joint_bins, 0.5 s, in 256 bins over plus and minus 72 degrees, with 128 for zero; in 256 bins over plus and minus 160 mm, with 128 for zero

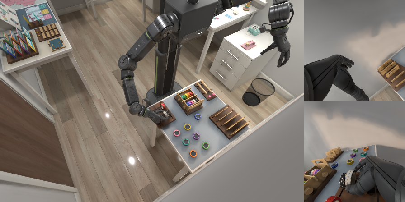R joints -17 49 8 77 128 -59 -29, 392 -382 53, 1 87 -49, 100 -1 0, 23, tips 12 15 104, 13 63 105, 5 38 53, -8 36 47, -18 35 43. L joints 133 29 -115 97 93 -67 66, 561 91 437, 0 0 -100, -100 0 0, 81, tips 13 10 103, 18 -89 104, 3 -90 105, -11 -90 102, -24 -88 86. Torso joints 780. Base. Camera 760 -722 986, -45 29 -84, 53 85 1

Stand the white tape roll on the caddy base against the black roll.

125 130 128 133 122 135 129 25 128 128 128 128 128 128 128 128 128 128 128 128 128 128 128 128 128 128 128 128 128 128 255 128 128 128 128 128 128 128 128 128 128 128 128 128 128 128 128 128 128 128
